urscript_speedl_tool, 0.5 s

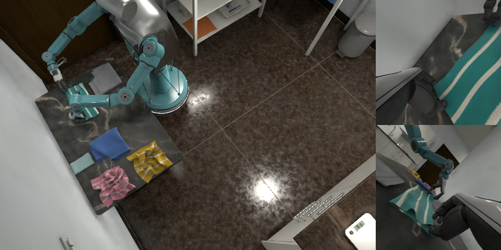R -862 1630 915, 21 85 -49, 34 -53 -78, 16, tips 15 31 124, 22 61 127, 4 62 126. L -719 1634 708, 28 95 11, 87 -30 39, 17, tips 15 -31 124, 21 -63 126, 4 -64 125. Base. Camera 2409, -3 93 37, 100 3 0

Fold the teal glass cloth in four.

speedl(in_tool([-0.005, -0.012, -0.012, 0.00, 0.00, 0.00]), a=5) # right
rq_move(184) # right
set_thumb([0.000, 0.002, 0.000]) # right
set_index([0.000, -0.001, 0.000]) # right
set_middle([0.000, -0.002, 0.000]) # right
speedl(in_tool([-0.006, -0.022, -0.008, 0.16, -0.01, 0.01]), a=5) # left
rq_move(185) # left
set_thumb([0.000, -0.002, 0.000]) # left
set_index([0.001, 0.006, -0.001]) # left
set_middle([0.000, 0.002, -0.002]) # left
set_base([0.000, 0.000, 0.000])
